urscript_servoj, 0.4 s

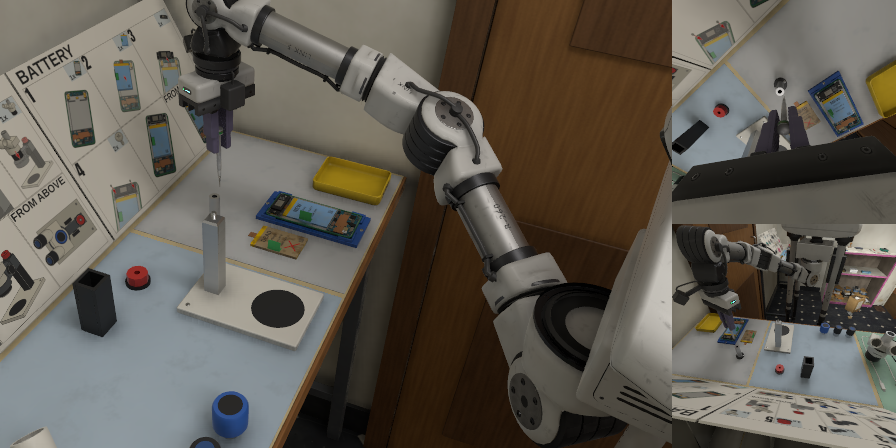R joints 43 113 -89 53 -71 105 24, 849 -158 1028, -1 0 -100, -21 -98 0, 14. Torso joints 529. Base. Camera 281 561 1577, 34 -72 -61, -86 -50 10
servoj([0.7538, 1.9779, -1.5591, 0.9276, -1.2448, 1.8255, 0.4240])
rq_move(223)
set_torso([0.529])
set_base([0.000, 0.000, 0.0000])

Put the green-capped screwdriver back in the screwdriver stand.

servoj([0.7236, 1.9753, -1.5651, 0.9009, -1.2537, 1.8260, 0.4038])
rq_move(255)
set_base([0.000, 0.000, -0.0002])
